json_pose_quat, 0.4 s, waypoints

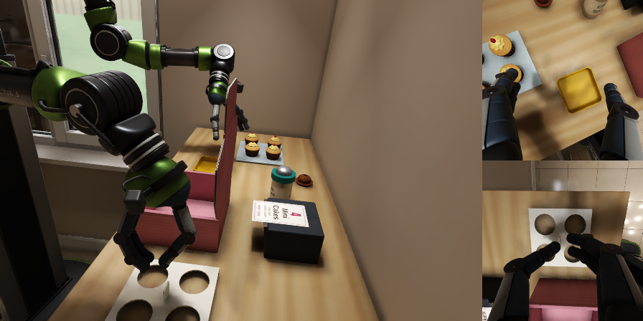R 604 -294 103, 7 -24 -97, -97 -24 -1, 9, tips 0 -12 142, 12 15 144, -12 15 144. L 572 243 130, 41 -18 -90, -36 -93 2, 126, tips 0 75 145, 12 -74 147, -12 -74 147. Base. Camera 773 -578 418, -17 89 -42, 97 23 8
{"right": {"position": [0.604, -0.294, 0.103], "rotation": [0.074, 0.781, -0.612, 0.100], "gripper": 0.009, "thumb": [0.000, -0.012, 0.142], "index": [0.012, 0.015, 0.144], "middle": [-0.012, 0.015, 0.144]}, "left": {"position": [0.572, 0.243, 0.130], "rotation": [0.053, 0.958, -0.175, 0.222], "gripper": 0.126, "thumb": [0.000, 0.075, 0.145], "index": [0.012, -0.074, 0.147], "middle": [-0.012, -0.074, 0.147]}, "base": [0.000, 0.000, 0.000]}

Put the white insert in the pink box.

{"right": {"position": [0.613, -0.286, 0.094], "rotation": [0.083, 0.749, -0.651, 0.092], "gripper": 0.022, "thumb": [0.000, -0.020, 0.145], "index": [0.012, 0.019, 0.147], "middle": [-0.012, 0.019, 0.147]}}
